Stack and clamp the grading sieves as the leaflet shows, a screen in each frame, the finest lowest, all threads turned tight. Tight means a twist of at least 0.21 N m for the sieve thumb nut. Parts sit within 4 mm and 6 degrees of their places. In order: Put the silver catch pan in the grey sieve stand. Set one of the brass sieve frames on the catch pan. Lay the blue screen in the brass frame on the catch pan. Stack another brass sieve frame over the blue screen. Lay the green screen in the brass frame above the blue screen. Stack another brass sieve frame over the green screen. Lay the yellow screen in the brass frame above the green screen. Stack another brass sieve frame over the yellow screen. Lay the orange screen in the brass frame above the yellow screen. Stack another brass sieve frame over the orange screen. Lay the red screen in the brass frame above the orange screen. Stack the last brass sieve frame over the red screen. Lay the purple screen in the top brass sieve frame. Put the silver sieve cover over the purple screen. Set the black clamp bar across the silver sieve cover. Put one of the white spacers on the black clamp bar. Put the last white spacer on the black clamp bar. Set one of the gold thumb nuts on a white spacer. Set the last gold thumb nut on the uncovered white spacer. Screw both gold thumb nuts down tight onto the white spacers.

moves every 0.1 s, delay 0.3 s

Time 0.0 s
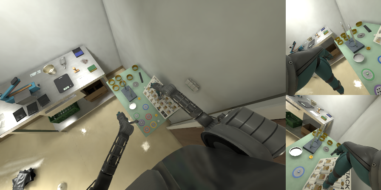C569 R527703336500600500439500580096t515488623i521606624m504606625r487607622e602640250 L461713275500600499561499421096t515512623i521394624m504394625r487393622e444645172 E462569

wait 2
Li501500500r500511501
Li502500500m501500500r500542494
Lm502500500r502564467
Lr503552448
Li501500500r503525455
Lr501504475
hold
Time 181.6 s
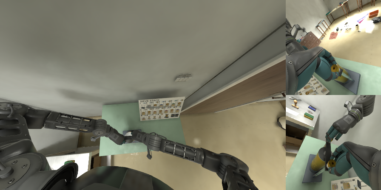C569 R493700242500600500412500548023t515528624i524566625m506565624r490543556e600637204 L459699236500600500429500571023t516472624i524433625m506434625r490457556e373598265 E514569

R500500498501536500500t501504499i500497499m500499499 L501500501500536501500t500496499i500503499m500502499
R500500498501515500500t500499500i501501500m500501500 L501500502500515501500t500501500i500499500m500499500
R499500498500487500500t500497500i500503500m500503500 L500500501500486500500t500503500i500497500m500497500
R499499499500463500500t500496500i500504500m500504500 L499501501500463500500t499504500i500497500m500496500
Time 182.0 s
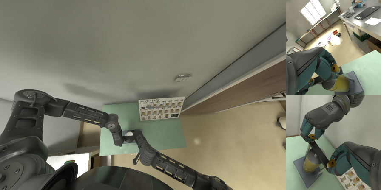C569 R493700241500600499457501590023t515528624i524566625m506565624r490543556e589644184 L459699237500600500485500599023t516472624i523433625m507434625r490457556e384601276 E514569

R500499500501449501500e541481557 L498500500500449500500e460487467
R501499500501445502500 L499500500500445500500t500502500
R501499500500450502500 L500499499500450499500
R501498500500459501500t500499500m500500501r500498504 L499499498499459499500t500501500m500499500r500502504
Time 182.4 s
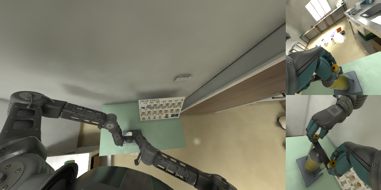C569 R493700241501600500428501570031t515524624i524571625m506570624r490543556e595641193 L459700237499600500450499587031t516476624i524429625m507430625r490457556e378599271 E514569

R500499500500465501500m500501501r500497506 L499499498499465499500r500503506
R500500500499466501500t500499500r500498506 L500500499500467500500r500502508
R500500501499468501500r500500505 L500500499500469500500
R500499501500470501500r500500504 L500500499500470499500r500500504
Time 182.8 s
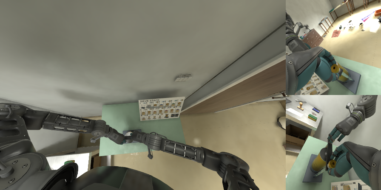C569 R494700241501600501401500516032t515523624i524571625m506570625r490541559e602631217 L459699237500600500409500542033t516477624i524429625m507429625r490459559e367596258 E514569

R499499500500471501500r500500503 L499500499500471500500
R499500500500471501500r500500502 L499500498500471500500t499501500r500500502
R499500501500469500500m501501501 L500500499500468500500
R500500500500464500500r500500501 L500501499500464500500
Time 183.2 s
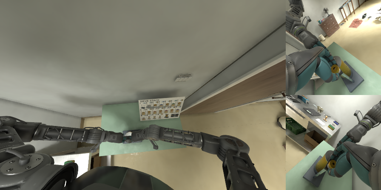C569 R494700241500600501404500473033t515523624i524571625m506571625r490540564e599623234 L459699236500600500400500500033t516477624i524429625m507429625r490460565e362597245 E514569

R499500500500461501500 L501501499500461500500
R499501500500455501500e463493528 L502500500500454500500e505522472
R499501500500447501500t500501500i500498500m500498500 L502500499501446500500t500500501i500501500m499501500
R498500502500443501500t500504500i500495500m500494500 L502499500501442500500t500496501i500505500m499505500
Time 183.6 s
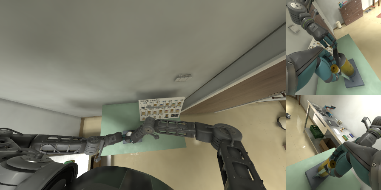C569 R494700242500600501423501437034t515523624i524571625m507572626r490540566e593620243 L459699236499600500408499460034t515477624i524429625m507429625r490460566e361600237 E514569

R498500500500444501500i500495500e447493522 L501500499500444500500m500505500
R499500500500459501500t500501500i500495500m500495500 L501500499500458500500t500495500i500505500m500505500
R499500500500480500500t501507498i499497499m500497498r500500499 L500501499t500495499i500502500m500501500
Rt501516496i499493498m499494497r500500497 L501501499500495500500t501488497i499504499m500504498r500500498
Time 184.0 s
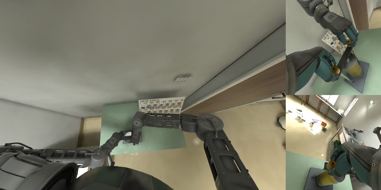C569 R493700243500600500494500400028t515524624i524567626m507567626r490540566e571617256 L460699236500600500469500405028t515475625i524433625m506432625r490460566e367615219 E514569

Rt501515496i499495498m499496497 Lt502483495i499507498m500508497r500500497
R500500499501513500500i499494498r500500497 L500500500500513500500t502485496m500507497
R501500499500532499500t501515496i499493498m500496498r500500497 L500500500500533500500t501490498i499505499m500506499r500500497
R501500499500550499500t501517495m500495498e547505483 L500500500500550500500m500506498r500500497
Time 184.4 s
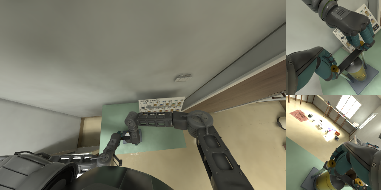C569 R493700243500600500511499401023t515527624i524566625m506564624r490540564e566616258 L459699236500600500486500401024t515472624i524435625m506433625r490460565e370618214 E514569

R501499498499559499500t503520494i498491497m500494498r500500497 L500500500500558500500t500488497i499506498
R502499498499557499500r500501497 L499500499500555500500r500500497
R501499498499548500500t504521494i498489497m500491498 L499500499500548500500t500488497i499505499
R501499498499542500500t505521494r500501498e534507471 L499500500500541500500t500489497i499505499r500499497
